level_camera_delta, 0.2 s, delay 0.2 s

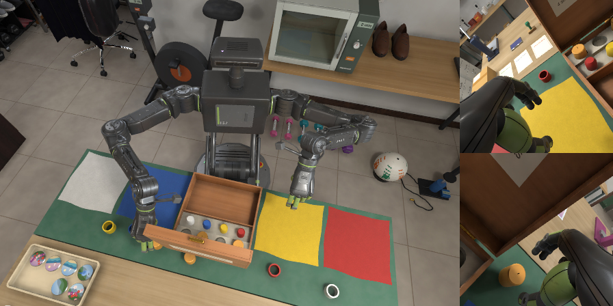R -269 1007 281, -9 100 0, -6 0 -100, 62, tips 15 9 124, 24 85 125, 6 85 125, -10 40 66, -21 39 59. L 236 917 403, -2 100 -2, 23 2 97, 51, tips 15 -14 124, 23 -80 126, 6 -80 125, -10 -41 66, -21 -39 60. Base. Camera 1864, 1 84 54, 100 -1 0

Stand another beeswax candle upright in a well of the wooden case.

R501504498500500500501t500500500i500501500m500500500r500500499l500500500 L506498501500502499501t500500500i500500500m500500500l500500500 B500500500
